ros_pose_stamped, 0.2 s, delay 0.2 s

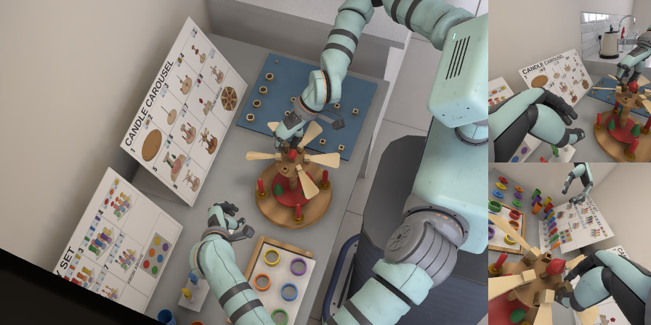R 385 -33 1021, 3 1 -100, 70 71 3, 9, tips 13 25 104, 13 55 105, 6 37 56. L 424 198 1068, -34 -51 -79, -84 55 1, 16, tips 13 -25 105, 18 -54 105, 3 -53 105. Base. Camera 105 699 2453, 23 -41 -89, -93 -35 -8
right_pose: {position: {x: 0.3852, y: -0.0335, z: 1.0207}, orientation: {x: 0.381, y: 0.924, z: 0.013, w: 0.013}}
right_gripper: {position: 0.0086}
right_thumb: {thumb_x: 0.0126, thumb_y: 0.0246, thumb_z: 0.1042}
right_index: {index_x: 0.0130, index_y: 0.0547, index_z: 0.1051}
right_middle: {middle_x: 0.0057, middle_y: 0.0369, middle_z: 0.0556}
left_pose: {position: {x: 0.4242, y: 0.1981, z: 1.0683}, orientation: {x: 0.452, y: -0.831, z: 0.152, w: 0.286}}
left_gripper: {position: 0.0162}
left_thumb: {thumb_x: 0.0128, thumb_y: -0.0248, thumb_z: 0.1048}
left_index: {index_x: 0.0177, index_y: -0.0537, index_z: 0.1053}
left_middle: {middle_x: 0.0033, middle_y: -0.0535, middle_z: 0.1050}
base: {forward: 0.0000, left: 0.0000, turn_left: 0.000}

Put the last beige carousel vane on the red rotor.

right_pose: {position: {x: 0.3854, y: -0.0417, z: 1.0367}, orientation: {x: 0.389, y: 0.921, z: 0.012, w: 0.013}}
right_gripper: {position: 0.0099}
right_thumb: {thumb_x: 0.0126, thumb_y: 0.0235, thumb_z: 0.1042}
right_index: {index_x: 0.0130, index_y: 0.0556, index_z: 0.1051}
right_middle: {middle_x: 0.0057, middle_y: 0.0369, middle_z: 0.0616}
left_pose: {position: {x: 0.4242, y: 0.1983, z: 1.0683}, orientation: {x: 0.452, y: -0.831, z: 0.152, w: 0.286}}
left_gripper: {position: 0.0166}
left_index: {index_x: 0.0177, index_y: -0.0531, index_z: 0.1058}
left_middle: {middle_x: 0.0033, middle_y: -0.0534, middle_z: 0.1049}
base: {forward: 0.0001, left: 0.0000, turn_left: 0.000}
